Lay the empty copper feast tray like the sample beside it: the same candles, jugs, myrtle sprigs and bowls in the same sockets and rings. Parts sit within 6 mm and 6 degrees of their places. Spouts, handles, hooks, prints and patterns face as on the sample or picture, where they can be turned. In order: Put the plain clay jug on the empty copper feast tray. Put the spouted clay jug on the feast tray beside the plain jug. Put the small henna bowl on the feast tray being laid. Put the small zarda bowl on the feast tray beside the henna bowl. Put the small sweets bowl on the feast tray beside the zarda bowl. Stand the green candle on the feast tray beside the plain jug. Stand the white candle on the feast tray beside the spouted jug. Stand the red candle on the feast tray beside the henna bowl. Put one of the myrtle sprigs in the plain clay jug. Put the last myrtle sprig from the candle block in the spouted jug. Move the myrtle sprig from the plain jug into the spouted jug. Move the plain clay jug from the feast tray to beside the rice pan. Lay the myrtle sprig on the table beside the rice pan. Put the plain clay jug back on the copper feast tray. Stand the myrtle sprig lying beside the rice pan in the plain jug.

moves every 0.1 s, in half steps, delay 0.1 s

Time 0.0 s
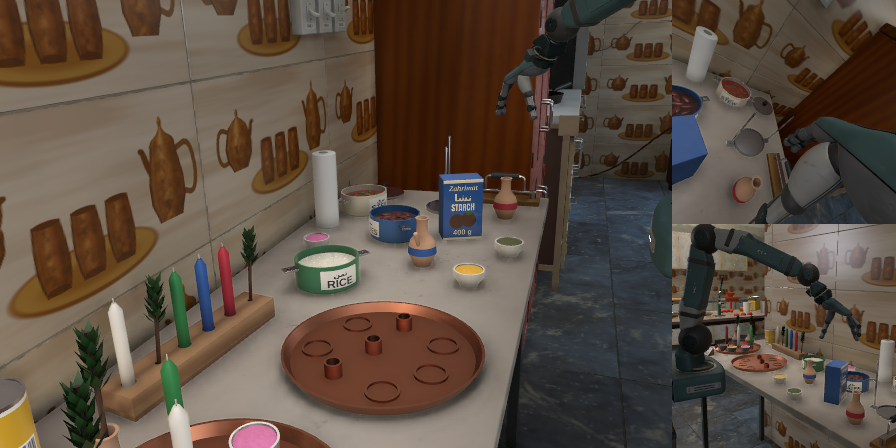C519 R607557619499600500455500589096t515488623i521606624m504606625e663478521

hold
Rm500498500
Ri498500500m500481499
Ri496500500m500456485
Ri495500500m501444462
Ri496500500m502456455
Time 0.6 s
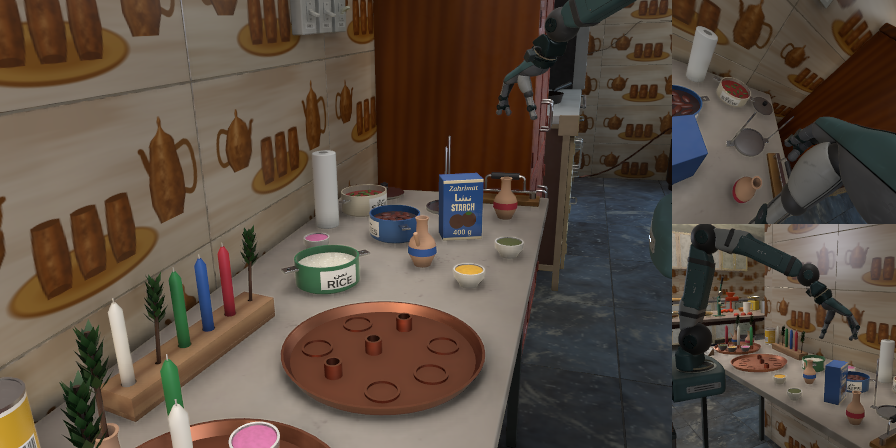C519 R607557619499600500455500589082t515488623i518606624m504564612e663478521

Rm502479467
Rm501495485
Rm501498493
Rt500501501i499498501m500500495
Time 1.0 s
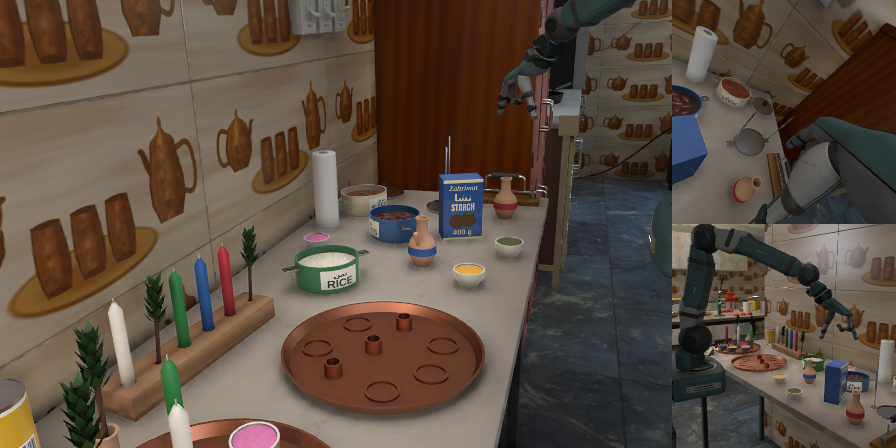C519 R607557619499600500455500589072t515488623i516605624m506544578e663478521

R501508506t500511501i500483501
R501518514t500512501i500487501
R500538529500502500500t500513501i500488500
R501558543500504500500t500509501i500489500
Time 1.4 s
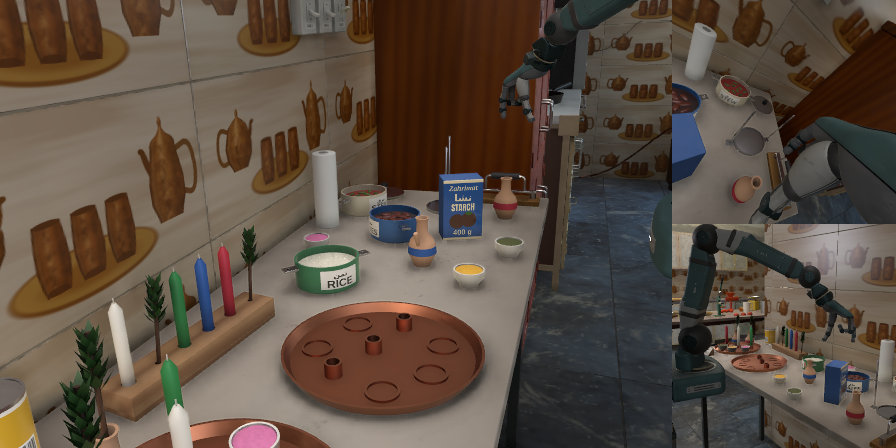C519 R607561622499600500456500590054t515498625i515591625m506544574e661478524

R501576553500504500500i500487500
R502584557502504500500t500503498i500487500
R502586551t500507499i500495500
R502588538500502500500t500510500i500495500
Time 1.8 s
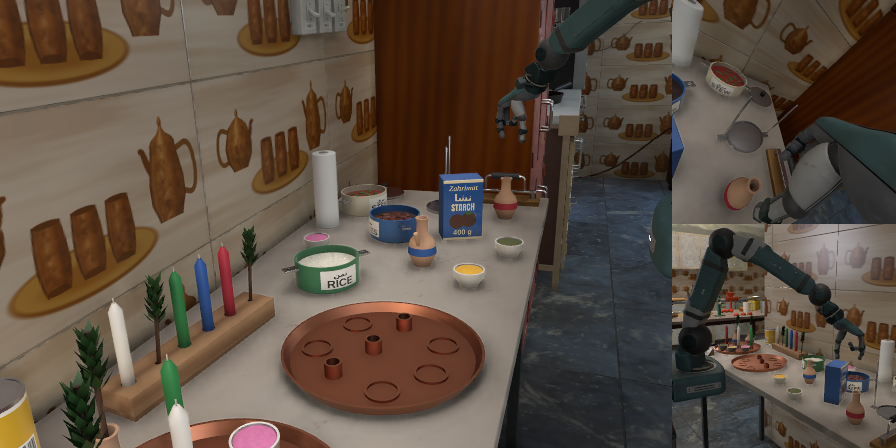C519 R607578633500600500458500591040t515506625i515577625m506544574e655483538

R501574524500502500500t500511500
R502554512t500505500i500499500
R503528504t500505499i500492499m500500499
R502510500t500503500i500499500m501500500
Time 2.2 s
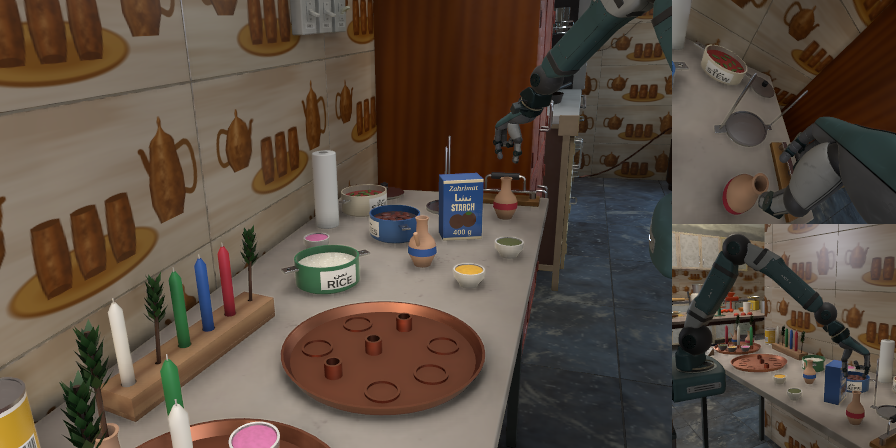C519 R607590636500600500459500591029t515515624i515574625m506544574e652487546

Rt500504500m501500500
R500500500t500507499i500496499m500500499
Rt500502500i500501500m499500500
hold
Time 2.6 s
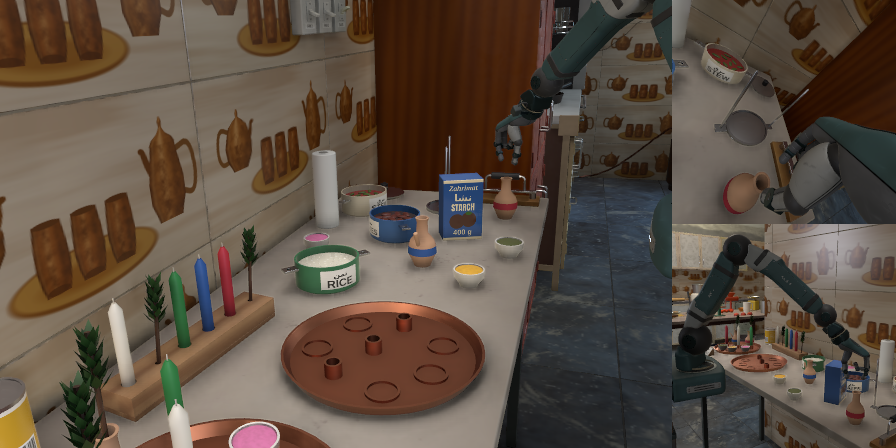C519 R607590636500600500459500591021t515521624i515570625m506543573e652487546

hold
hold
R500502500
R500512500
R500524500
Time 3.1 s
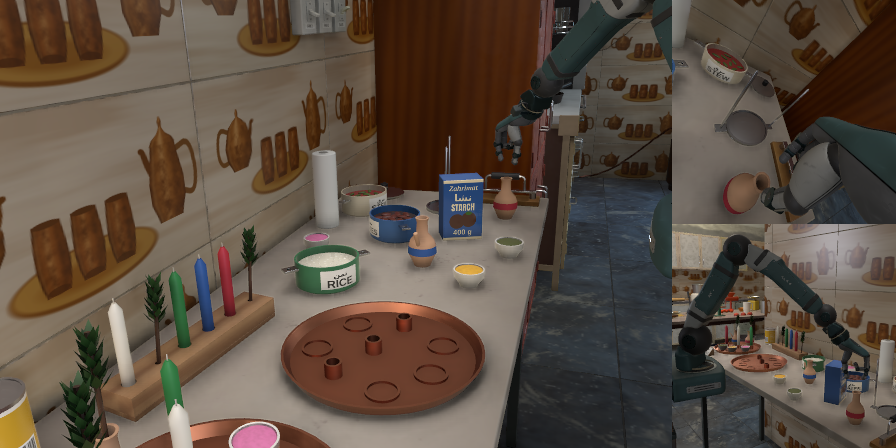C519 R607590636500600500459500591024t515519624i516574625m506543574e652487546

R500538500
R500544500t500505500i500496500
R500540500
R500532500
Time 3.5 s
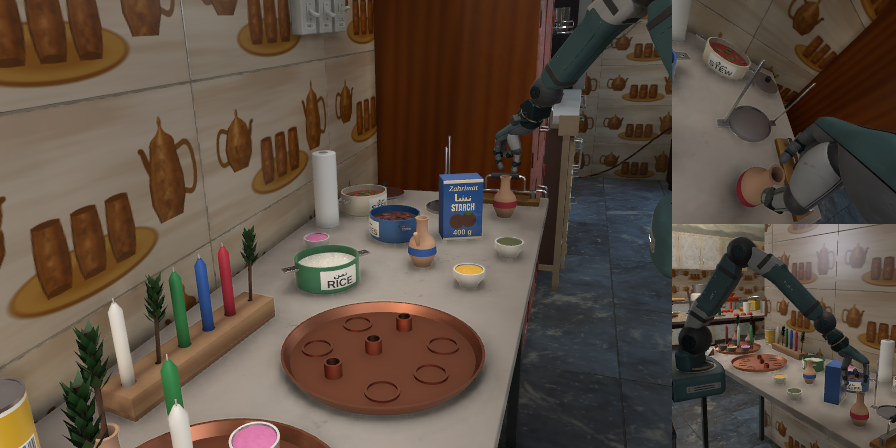C519 R607598636500600500459500591022t515521624i516572625m506543574e650489550

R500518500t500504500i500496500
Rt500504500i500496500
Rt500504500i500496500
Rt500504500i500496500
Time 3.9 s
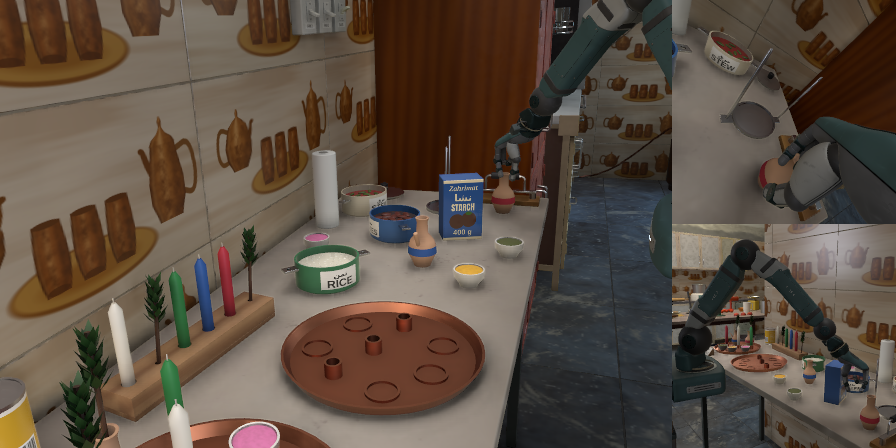C519 R607601636500600500459500591016t515525624i516568625m506543574e650490551

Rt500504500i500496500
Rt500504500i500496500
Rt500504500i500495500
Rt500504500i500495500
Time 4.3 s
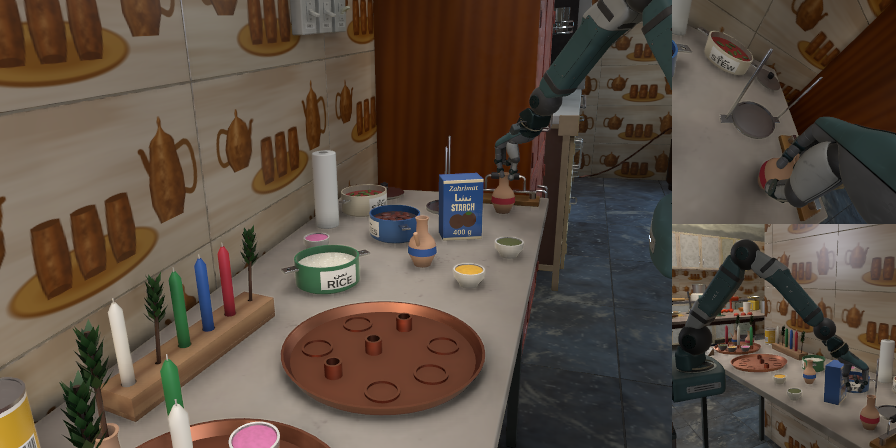C519 R607601636500600500459500591007t516531624i516563625m506543574e650490551

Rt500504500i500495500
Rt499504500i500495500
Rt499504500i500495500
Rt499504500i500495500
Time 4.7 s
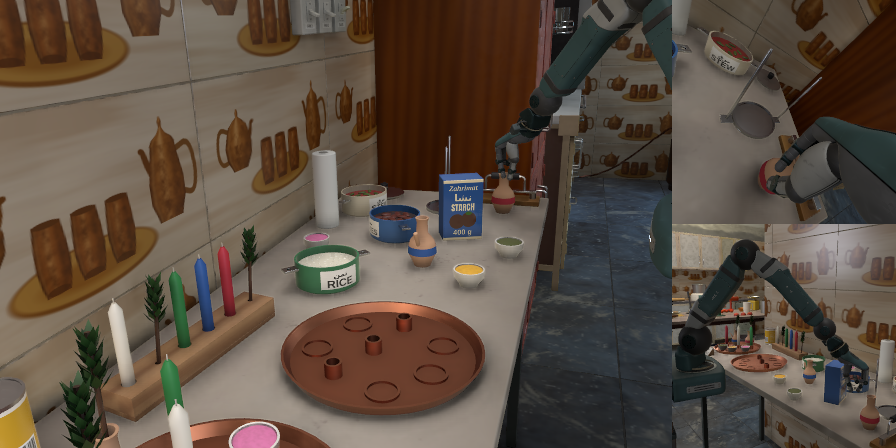C519 R607601636500600500459500591000t515535624i516558626m506543574e650490551

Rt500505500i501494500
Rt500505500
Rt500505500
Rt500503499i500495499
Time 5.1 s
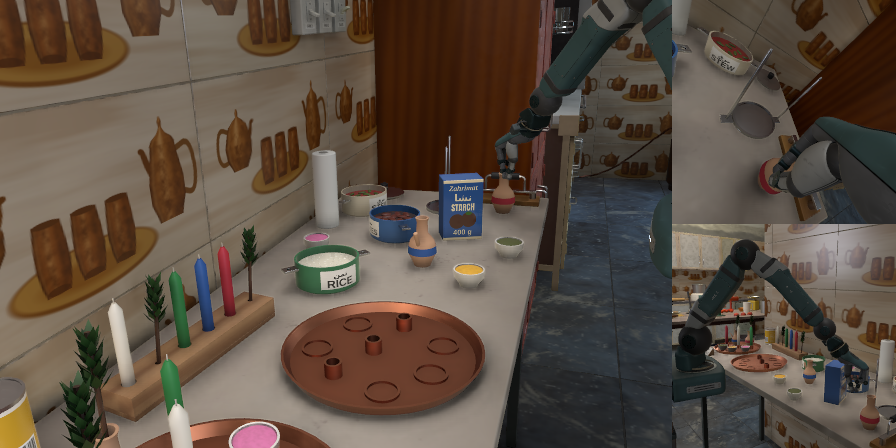C519 R607601636500600500459500591000t515540625i517553626m506543574e650490551

Rt501507498i501492498m500500499
R500490500t501502499i501496499
R500476502t500491500i499511502
R503458514500502500500t500482500i498520501m500500501
R507446531500504500500i498522500
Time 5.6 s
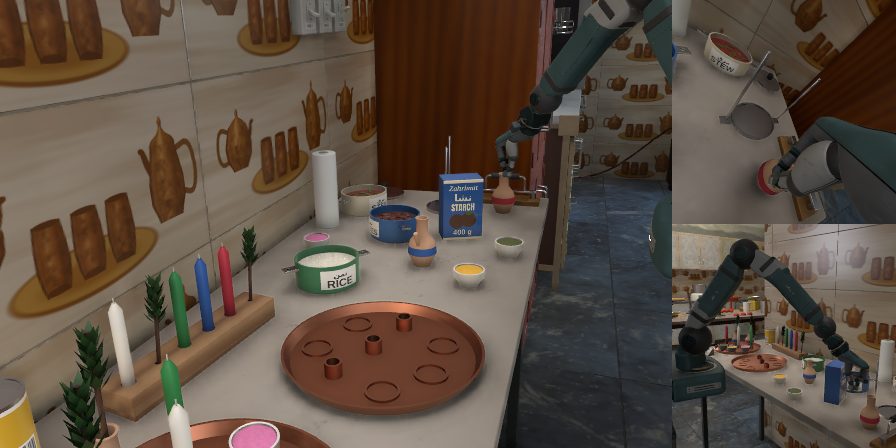C519 R607599636500600500459500591000t515539625i517552626m506543573e650489550

R508452549500504500500t500485499i499516498
R510474559500506500500
R508500547t500496500
R505518525
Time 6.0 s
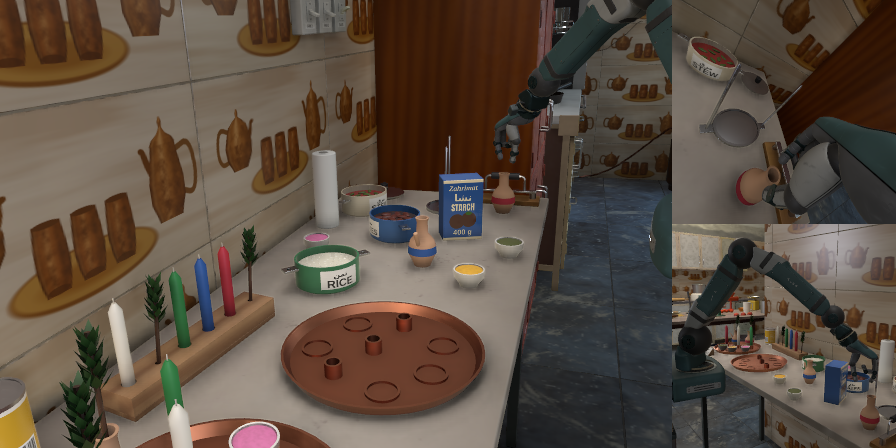C519 R609590647500600500463500593024t515520624i515574625m506543574e651491553

R502518510
hold
hold
hold
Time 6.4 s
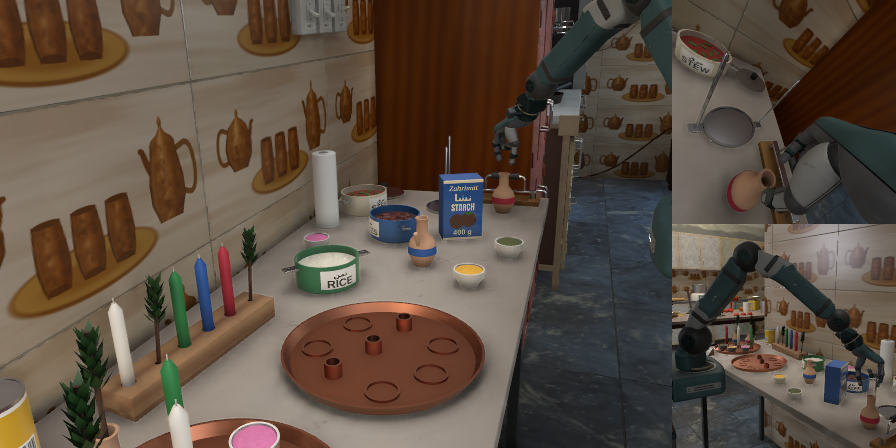C519 R609593649500600500463500593025t515519625i515574625m506543574e650492555

R503510504500502500500
R502522508
R499534506
R498540502t500507500i500495500
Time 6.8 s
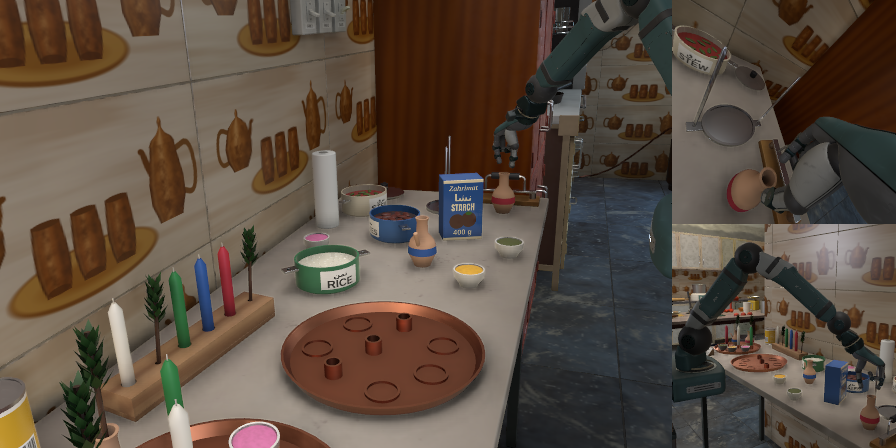C519 R609597650500600500463500593025t515519625i515574625m506543574e650494557

R500538500
R502532500t500507500
R502518500t500506500i500495500
Rt500505500i500501500
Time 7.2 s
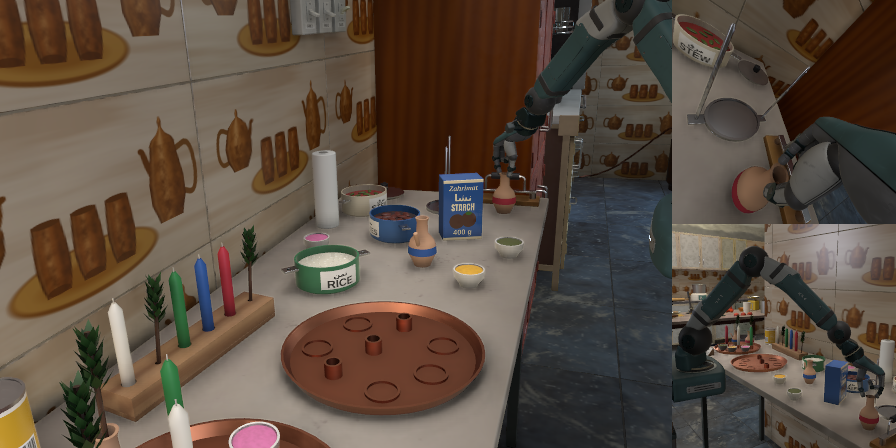C519 R610603650500600500463500593016t515526625i515570625m506543574e649496560

Rt500505500i500501500
Rt500502499i500497499
Rt501504498i501491498m500500498
Rt500502499m500500497
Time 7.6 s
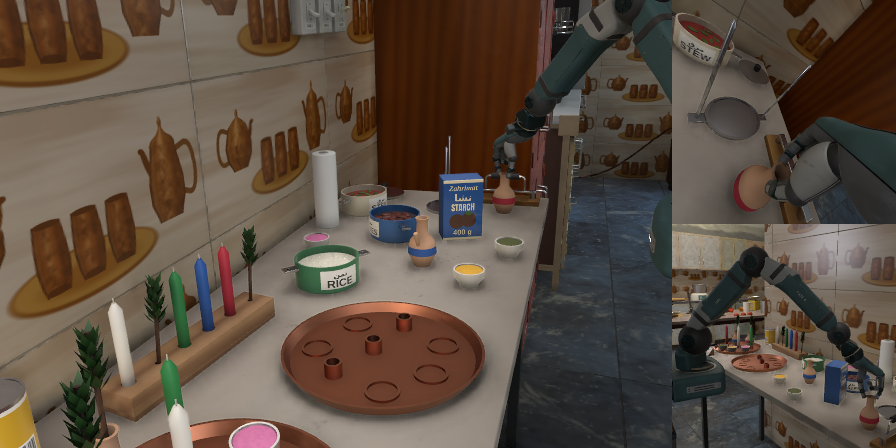C519 R610604650500600500463500593012t515529624i516569625m506543574e649496560

Rt500504499i500494499
Rm500500497
Rt501504499i500497500
Rt500501500i500499500m500499500
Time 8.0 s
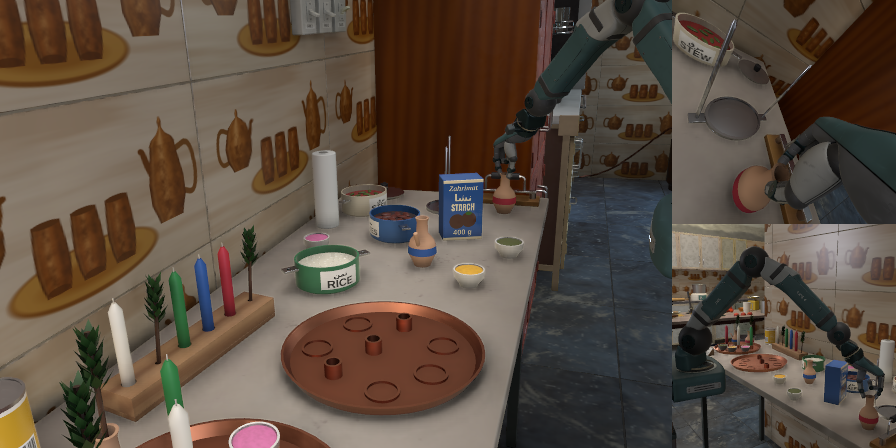C519 R610604650500600500463500593012t515528624i515567625m506544570e649496560

Rt500499500i500501500m500500502
Rt500496500i501503500
hold
Ri500502500
Rt500497500i499500500m500500501
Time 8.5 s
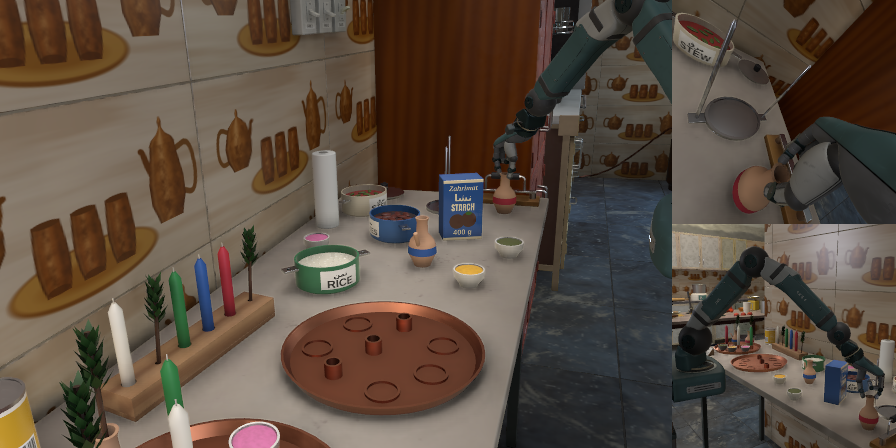C519 R610603650500600500463500593017t515525624i516570625m506543572e649496560

Rt500497500i499500500m500500502
Ri499501500
R500502500
R502506502
R503510504
R505512505
